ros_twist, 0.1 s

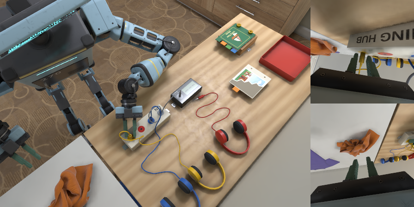R 478 -219 200, 55 20 -81, -34 94 0, 25. L 522 122 63, 72 -43 -55, 52 86 1, 25. Base. Camera 874 49 902, -43 25 -86, 54 84 -3

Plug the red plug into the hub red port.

right_twist: {linear: {x: 0.000, y: 0.000, z: 0.000}, angular: {x: 0.00, y: 0.00, z: 0.00}}
right_gripper: {position: 0.025}
left_twist: {linear: {x: -0.018, y: 0.008, z: 0.023}, angular: {x: 0.00, y: 0.00, z: 0.00}}
left_gripper: {position: 0.025}
cmd_vel: {linear: {x: 0.000, y: 0.000}, angular: {z: 0.00}}
